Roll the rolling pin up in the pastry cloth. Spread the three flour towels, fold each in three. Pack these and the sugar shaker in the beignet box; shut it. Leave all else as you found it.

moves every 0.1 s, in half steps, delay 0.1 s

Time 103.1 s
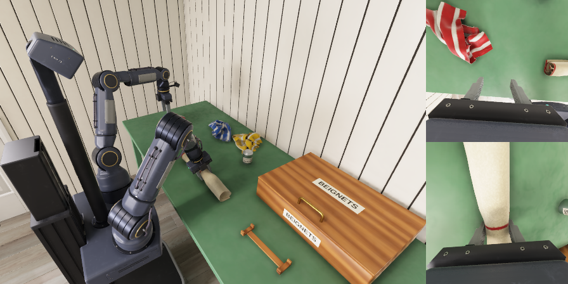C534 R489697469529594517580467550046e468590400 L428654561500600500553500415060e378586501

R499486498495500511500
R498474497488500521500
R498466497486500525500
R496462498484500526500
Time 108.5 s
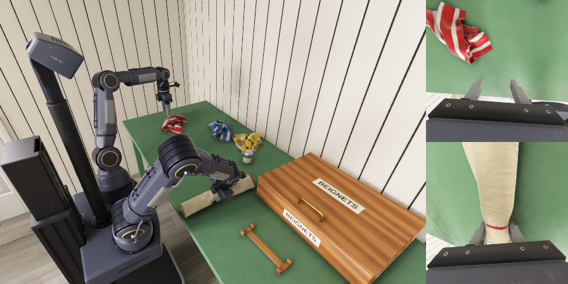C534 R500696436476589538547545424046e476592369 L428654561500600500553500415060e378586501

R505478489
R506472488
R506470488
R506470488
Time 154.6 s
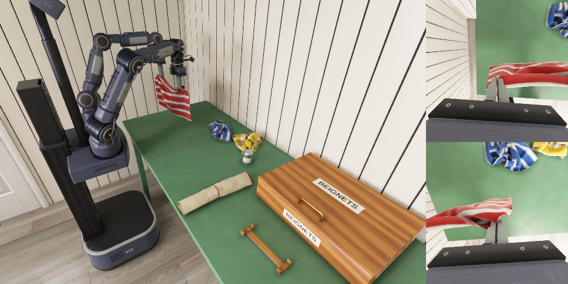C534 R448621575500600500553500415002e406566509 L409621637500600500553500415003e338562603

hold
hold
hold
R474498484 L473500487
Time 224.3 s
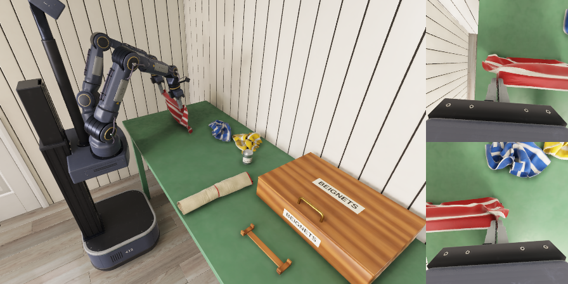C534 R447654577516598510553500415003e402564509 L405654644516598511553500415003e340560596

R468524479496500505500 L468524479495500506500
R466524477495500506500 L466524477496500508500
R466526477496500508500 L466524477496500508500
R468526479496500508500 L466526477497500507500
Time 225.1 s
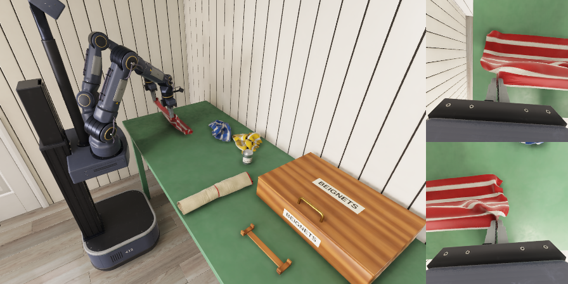C534 R433665568506600504553500415003e401563507 L391666635506600504553500415003e337559596

R468526479496500508500 L468524479495500506500
R468524479495500506500 L468524479496500505500
R468524479496500505500 L469524481497500507500
R481514487498500504500 L481514487
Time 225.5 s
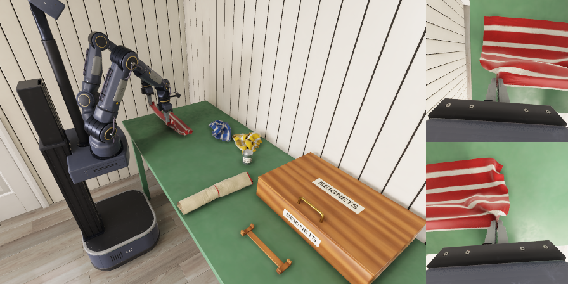C534 R425672563501600501553500415003e401563507 L384672630501600501553500415003e338559596

R494504495
L499498498
hold
hold
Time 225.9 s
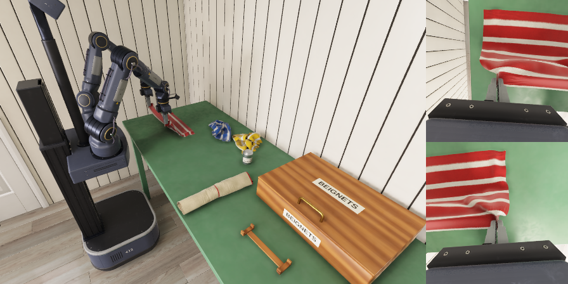C534 R425672563500600500553500415003e402563507 L383673630500600500553500415003e338559596

hold
R499498498
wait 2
R512498506 L512498506498500501500
R523498515498500501500 L522498514
R530500518 L527500517
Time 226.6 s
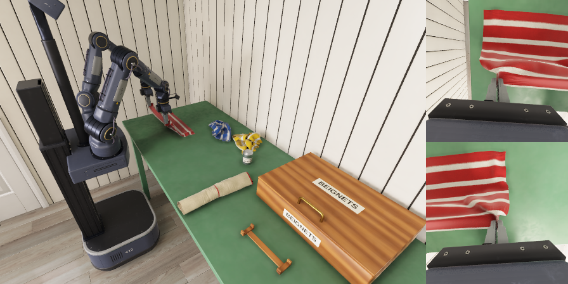C534 R425672563500600500553500415003e402563508 L384672630500600500553500415003e339560596

R527500517500500503500 L527500517498500501500
R526498516 L527498517500500503500
R529498516498500501500 L529498516500500503500
R527498517498500501500 L529498516
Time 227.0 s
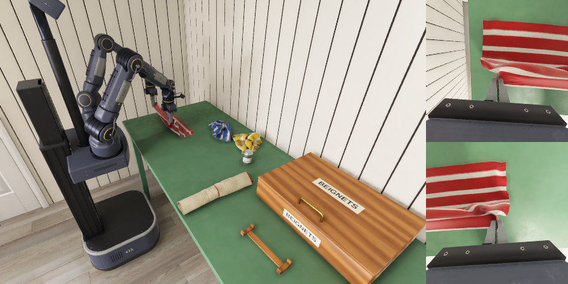C534 R433672568498600499553500415003e407567512 L391673635498600499553500415003e346563598

R527498517500500503500 L527498517498500501500
R527498517500500503500 L526498516
R527500517 L527500517500500503500
R525502514498500501500 L526502516498500504500
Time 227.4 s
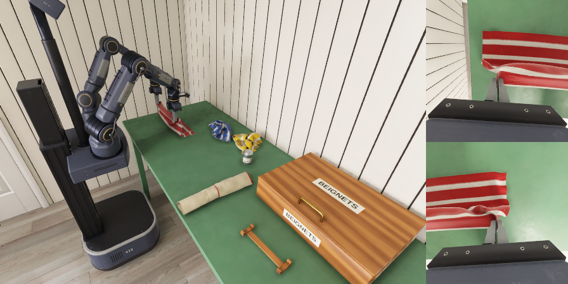C534 R439672572496600498553500415003e410571516 L397673639496600498553500415003e352567600

R524506512498500504500 L522504514498500504500
R522506514498500504500 L521506512498500504500
R522506514498500504500 L524508512
R521508512498500504500 L522506514497500502500
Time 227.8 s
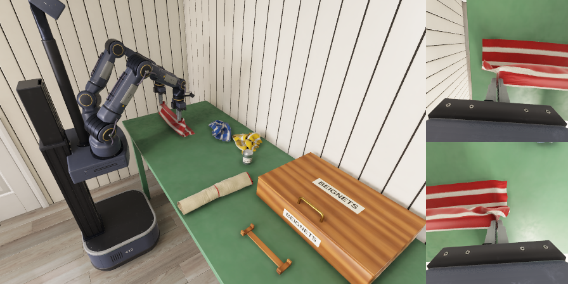C534 R444673575494600496553500415003e413575519 L402674642493600496553500415003e356571602

R522508514498500504500 L521506515498500504500
R522506514 L522506514498500504500
R521506512497500502500 L521506512498500504500
R521506512498500504500 L521506512
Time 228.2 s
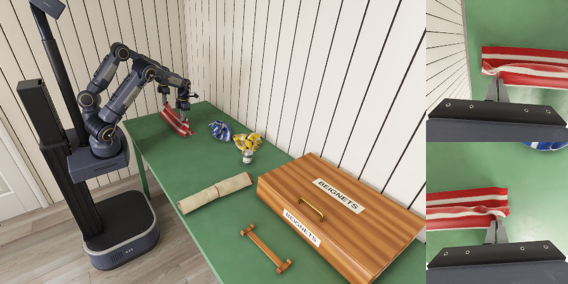C534 R449675578491599495553500415003e416580523 L407675645491599494553500415003e362576605

R522508514498500504500 L522508514500500503500
R522508514498500504500 L522506514498500504500
R522506514498500504500 L522506514498500504500
R522506514498500504500 L522506514498500504500
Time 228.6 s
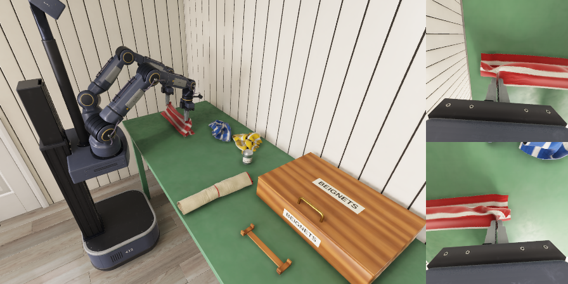C534 R454677582488599492553500415003e420587527 L412677648488599493553500415003e366582607

R521506512 L521506512497500502500
R512504506 L512504506498500501500
R503500500500500500500 L503500500
hold
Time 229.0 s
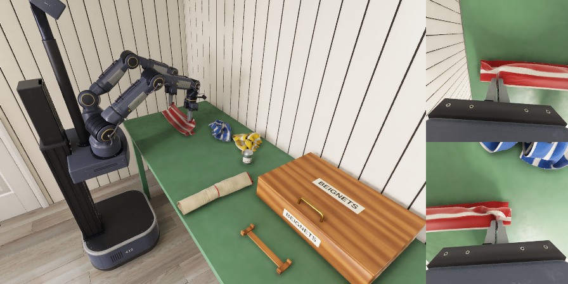C534 R459679584486599491553500415003e422593531 L417679651485599491553500415003e370588610

hold
hold
hold
R496506498502500499500 L499506498502500499500
R496512498502500496500 L496512498502500496500
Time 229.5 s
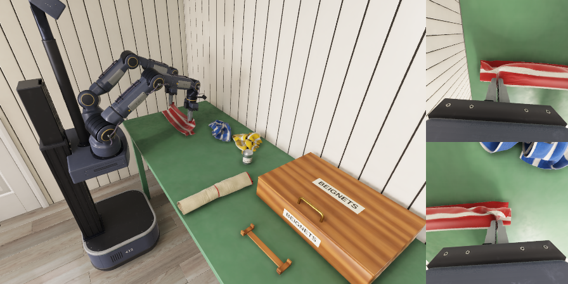C534 R459679584486599491553500415003e422593531 L417679651486599491553500415003e370588610

R498514497502500496500 L496516498502500496500
R498514497502500496500 L498514497502500496500
R498516497502500496500 L498516497502500496500
R496516498504500495500 L498516497504500495500
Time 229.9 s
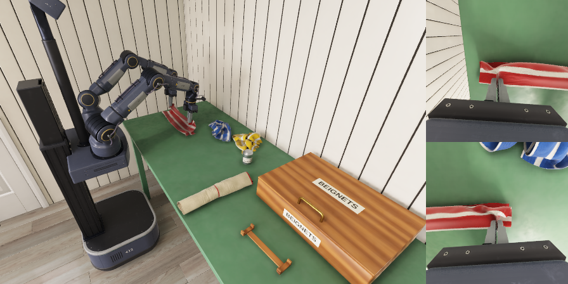C534 R458682584488599493553500415003e422592530 L416683651488599493553500415003e370588610

R499514498 L496514498
R498516497502500496500 L496514498503500498500e505504494
R494516495502500496500 L494516495504500495500e504500492
R490514493504500495500 L490514493
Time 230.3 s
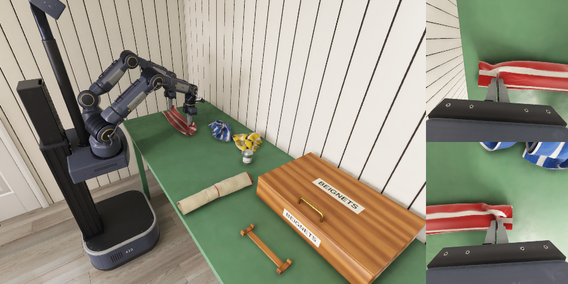C534 R458686584491599494553500415003e422592530 L416686651491599495553500415003e370588609

R487514492 L487514492502500496500
R487514492502500496500 L487514492502500496500
R489514491502500496500 L489514491504500495500
R489514491502500496500 L489512491
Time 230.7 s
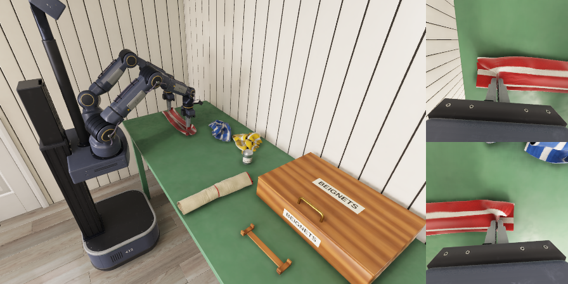C534 R455690582494600496553500415003e421590529 L414690649494600496553500415003e369586608

R489514491502500496500 L489514491502500496500
R487514492504500495500 L488514494502500496500
R487512492 L488510494
R490508493 L490506493502500499500
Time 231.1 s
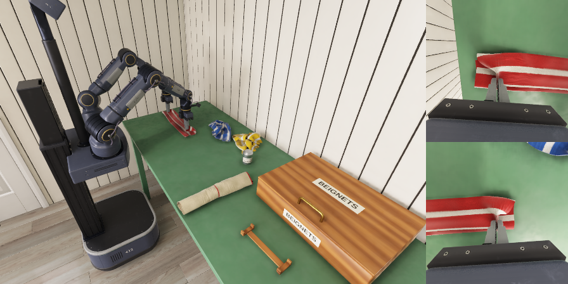C534 R453693581498600498553500415003e420588529 L411693648497600498553500415003e368584608

R490506493502500499500 L489506491502500499500
R489504491 L489506491503500498500
R489504491 L487506492
R489506491502500499500 L487506492
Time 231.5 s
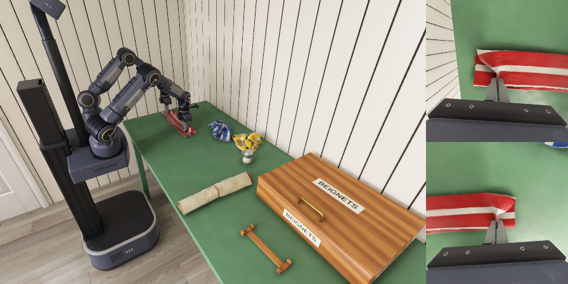C534 R451695579498600499553500415003e419587528 L409695646498600499553500415003e367583607

R487506492 L488506494500500497500
R487506492500500497500 L489506491
R489506491 L489504491
R490506493502500499500 L490504493502500499500
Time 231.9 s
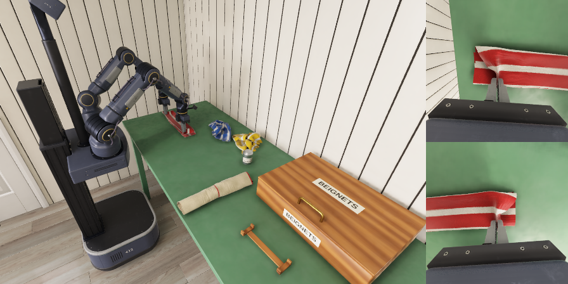C534 R448696578500600500553500415003e418586528 L407697645500600500553500415003e366582607

L492502496
hold
R499498498
hold
R499500498 L499500498
R499506498 L499506498
